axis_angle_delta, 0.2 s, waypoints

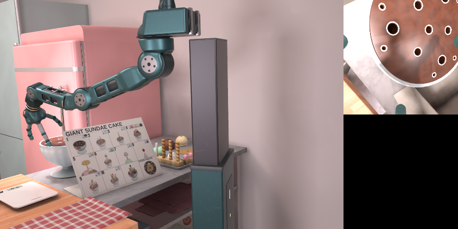R 707 -159 219, -9 -46 -88, -98 -12 16, 148, tips 0 -84 153, 73 42 153, -73 42 153. Base. Camera -377 1196 563, 32 -93 -16, -95 -31 -4

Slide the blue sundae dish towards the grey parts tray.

position: -0.7 -0.4 -3.0; thumb: 0.0 0.0 0.0; middle: 0.0 0.0 0.0
base: 0.0 0.0 0.0
